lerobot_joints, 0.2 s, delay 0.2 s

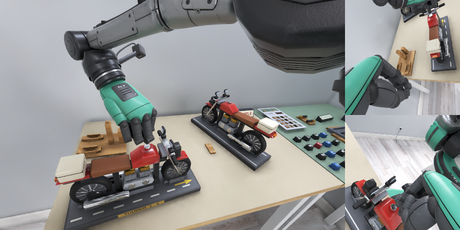R joints 148 -11 -143 64 160 -115 -172, 478 -43 197, -4 -13 -99, -83 -55 10, 0, tips 21 44 80, 17 48 125, 6 44 74, -10 40 66, -22 38 60. L joints 150 80 -104 104 122 -83 -24, 468 299 288, -1 -1 -100, -57 82 0, 0, tips 15 -42 124, 24 -50 126, 6 -49 124, -10 -42 60, -21 -40 54. Torso joints 136. Base. Camera 214 -24 431, 81 -24 -53, -24 -97 7
{"right_j1.pos": 148.4, "right_j2.pos": -11.1, "right_j3.pos": -143.1, "right_j4.pos": 64.2, "right_j5.pos": 159.9, "right_j6.pos": -114.9, "right_j7.pos": -171.8, "right_grip.pos": 0, "right_thumb_x.pos": 20.8, "right_thumb_y.pos": 44.1, "right_thumb_z.pos": 80.4, "right_index_x.pos": 17.2, "right_index_y.pos": 48.0, "right_index_z.pos": 124.6, "right_middle_x.pos": 6.0, "right_middle_y.pos": 43.5, "right_middle_z.pos": 74.2, "right_ring_x.pos": -9.9, "right_ring_y.pos": 40.4, "right_ring_z.pos": 66.1, "right_little_x.pos": -21.8, "right_little_y.pos": 38.3, "right_little_z.pos": 59.7, "left_j1.pos": 150.0, "left_j2.pos": 79.7, "left_j3.pos": -104.2, "left_j4.pos": 104.5, "left_j5.pos": 122.4, "left_j6.pos": -82.9, "left_j7.pos": -24.5, "left_grip.pos": 0, "left_thumb_x.pos": 15.2, "left_thumb_y.pos": -41.6, "left_thumb_z.pos": 123.8, "left_index_x.pos": 23.6, "left_index_y.pos": -50.2, "left_index_z.pos": 125.7, "left_middle_x.pos": 5.7, "left_middle_y.pos": -49.4, "left_middle_z.pos": 124.5, "left_ring_x.pos": -9.8, "left_ring_y.pos": -41.8, "left_ring_z.pos": 59.9, "left_little_x.pos": -21.0, "left_little_y.pos": -40.2, "left_little_z.pos": 54.5, "t1.pos": 136.3, "forward.pos": 0.0, "left.pos": 0.0, "turn_left.pos": 0.0}

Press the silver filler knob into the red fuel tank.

{"right_j1.pos": 148.6, "right_j2.pos": -11.9, "right_j3.pos": -143.2, "right_j4.pos": 65.3, "right_j5.pos": 158.5, "right_j6.pos": -112.1, "right_j7.pos": -169.9, "right_grip.pos": 0, "right_thumb_x.pos": 20.6, "right_thumb_y.pos": 44.5, "right_thumb_z.pos": 80.6, "right_index_x.pos": 17.2, "right_index_y.pos": 48.2, "right_index_z.pos": 124.6, "right_middle_x.pos": 6.1, "right_middle_y.pos": 43.1, "right_middle_z.pos": 74.0, "right_ring_x.pos": -9.7, "right_ring_y.pos": 40.3, "right_ring_z.pos": 66.7, "right_little_x.pos": -21.8, "right_little_y.pos": 38.4, "right_little_z.pos": 59.6, "left_j1.pos": 150.0, "left_j2.pos": 79.7, "left_j3.pos": -104.2, "left_j4.pos": 104.5, "left_j5.pos": 122.5, "left_j6.pos": -82.9, "left_j7.pos": -24.5, "left_grip.pos": 0, "left_thumb_x.pos": 15.6, "left_thumb_y.pos": -44.6, "left_thumb_z.pos": 122.5, "left_index_x.pos": 22.8, "left_index_y.pos": -47.8, "left_index_z.pos": 124.2, "left_middle_x.pos": 5.6, "left_middle_y.pos": -48.1, "left_middle_z.pos": 124.1, "left_ring_x.pos": -9.9, "left_ring_y.pos": -41.9, "left_ring_z.pos": 59.5, "left_little_x.pos": -20.6, "left_little_y.pos": -40.1, "left_little_z.pos": 54.6, "t1.pos": 136.4, "forward.pos": 0.1, "left.pos": 0.1, "turn_left.pos": 0.0}
